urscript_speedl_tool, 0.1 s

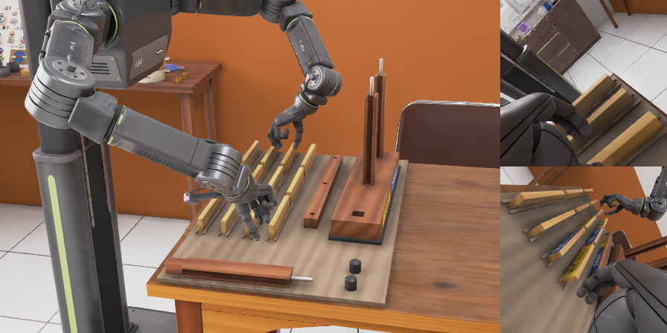R -3 625 1227, 32 95 0, 23 -8 97, 47, tips 13 10 104, 20 69 105, 5 69 105, -8 33 56, -18 33 50. L 74 643 1722, 0 100 0, 97 0 -26, 30, tips 13 -18 104, 20 -60 105, 5 -61 105, -8 -34 56, -18 -33 50. Base. Camera 1479, -1 38 93, 100 3 0

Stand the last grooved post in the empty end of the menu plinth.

speedl(in_tool([0.095, -0.162, 0.014, -0.05, 0.69, 0.06]), a=5) # right
rq_move(107) # right
set_thumb([0.000, 0.000, 0.000]) # right
set_index([0.000, 0.000, 0.000]) # right
set_middle([0.000, 0.000, 0.000]) # right
set_ring([0.000, 0.000, 0.000]) # right
set_little([0.000, 0.000, 0.000]) # right
speedl(in_tool([-0.003, 0.000, -0.001, 0.00, 0.00, 0.00]), a=5) # left
rq_move(160) # left
set_thumb([0.000, 0.000, 0.000]) # left
set_index([0.000, 0.000, 0.000]) # left
set_middle([0.000, 0.000, 0.000]) # left
set_ring([0.000, 0.000, 0.000]) # left
set_little([0.000, 0.000, 0.000]) # left
set_base([0.000, 0.000, 0.00])
